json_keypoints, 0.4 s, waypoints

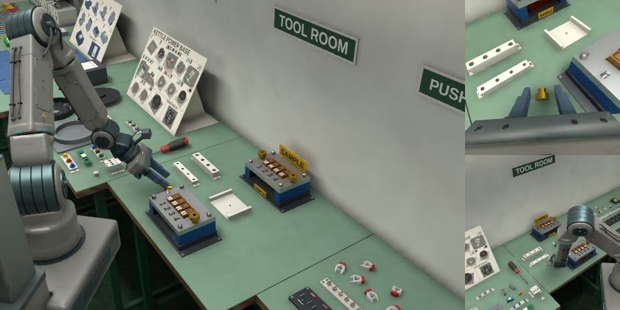R 432 -170 50, 16 -68 -72, -97 -24 0, 42. Base. Camera -789 -606 943, 83 15 -53, 18 -98 0
{"arm": {"points": [412.8, -88.5, 136.1, 462.5, -162.4, 50.0, 402.1, -177.1, 50.1]}, "base": [0.0, 0.0, 0.000]}

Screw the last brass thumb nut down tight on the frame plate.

{"arm": {"points": [416.1, -90.1, 102.4, 465.2, -164.5, 16.3, 404.7, -178.6, 16.4]}}
